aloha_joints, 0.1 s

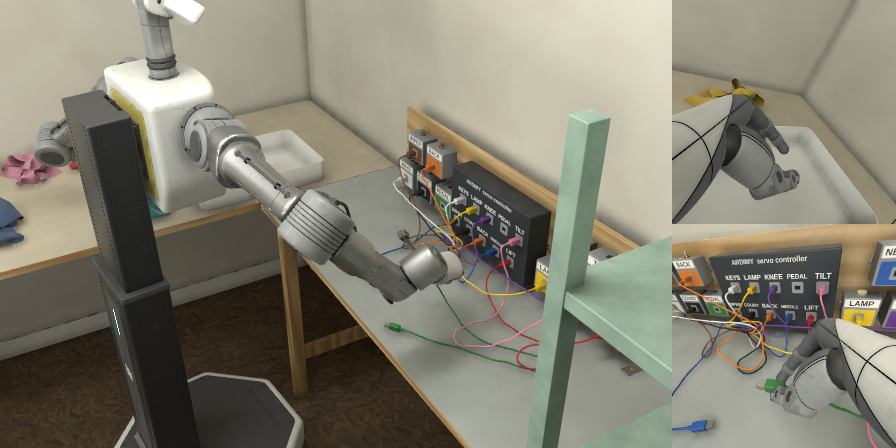R joints -13 92 -36 108 17 12 102, 453 -461 911, 6 64 -77, 99 -11 -1, 1, tips 17 38 134, 18 61 135, 7 49 68, -11 46 60. L joints -39 46 -13 140 -37 -58 150, 381 420 981, 83 -22 -51, -26 -97 0, 13, tips 15 -30 134, 16 -71 135, 7 -47 80, -11 -43 71. Torso joints 788. Base. Camera -466 -1555 1916, 45 73 -52, 84 -54 -4
[-0.687, 0.811, -0.230, 2.450, -0.645, -1.004, 2.626, 0.12, 0.015, -0.030, 0.134, 0.016, -0.071, 0.135, 0.007, -0.047, 0.080, -0.011, -0.043, 0.071, -0.228, 1.599, -0.626, 1.893, 0.301, 0.212, 1.772, 0.01, 0.017, 0.038, 0.134, 0.018, 0.061, 0.135, 0.007, 0.049, 0.068, -0.011, 0.046, 0.060, 0.788, 0.000, 0.000, 0.000]

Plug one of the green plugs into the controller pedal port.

[-0.687, 0.811, -0.229, 2.450, -0.645, -1.004, 2.626, 0.13, 0.016, -0.030, 0.134, 0.017, -0.071, 0.135, 0.006, -0.047, 0.080, -0.011, -0.043, 0.071, -0.366, 1.512, -0.405, 1.987, 0.336, -0.015, 1.782, 0.00, 0.020, 0.074, 0.116, 0.024, 0.027, 0.116, 0.007, 0.048, 0.068, -0.011, 0.046, 0.060, 0.788, 0.000, 0.000, 0.000]
